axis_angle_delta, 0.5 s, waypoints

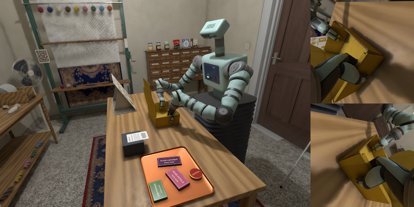R 472 -135 40, 26 -2 -97, 0 100 -2, 11, tips 12 31 103, 17 55 105, 3 55 104. L 473 104 33, 25 30 -92, -7 95 29, 6, tips 12 -32 104, 17 -50 104, 4 -51 106. Base. Camera 788 999 576, -22 -90 -39, -96 26 -6

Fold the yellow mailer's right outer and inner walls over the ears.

right position: -0.1 -0.2 0.4; rotation: 0.97 0.00 0.25 17.8; gripper: 0.0; thumb: 0.3 2.5 -1.3; index: 0.0 -1.8 -0.8; middle: 0.1 -0.9 -0.4
left position: 0.0 -0.1 -0.2; rotation: 0.94 -0.21 0.27 0.7; gripper: 0.0; thumb: 0.1 -1.4 -0.5; index: 0.0 1.5 -0.6; middle: 0.0 0.3 -0.1
base: 0.0 0.1 0.0
